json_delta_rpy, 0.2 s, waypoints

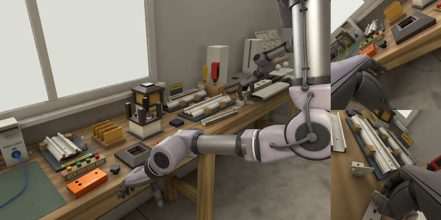R 304 -611 779, 0 0 -100, 95 30 0, 20, tips 15 29 125, 22 64 125, 5 64 125, -11 40 66, -27 37 60. L 356 355 745, 0 0 -100, -100 0 0, 96, tips 15 12 123, 26 -105 124, 5 -106 125, -16 -106 122, -40 -102 103. Base. Camera -19 795 1264, 50 -78 -37, -85 -53 -4

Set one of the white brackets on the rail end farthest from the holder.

{"right": {"position": {"x": 0.1, "y": 0.0, "z": 0.0}, "rotation": {"roll": 0.0, "pitch": 0.0, "yaw": 0.1}, "grip": 0.10, "thumb": {"thumb_x": 0.0, "thumb_y": 6.2, "thumb_z": 0.0}, "index": {"index_x": 0.0, "index_y": -5.0, "index_z": 0.0}, "middle": {"middle_x": 0.0, "middle_y": -5.1, "middle_z": 0.0}, "ring": {"ring_x": 0.1, "ring_y": 0.1, "ring_z": 0.0}, "little": {"little_x": -0.2, "little_y": -0.1, "little_z": 0.0}}, "left": {"position": {"x": 0.0, "y": 0.0, "z": -0.1}}, "base": {"forward": 0.0, "left": -0.1, "turn_left": 0.0}}
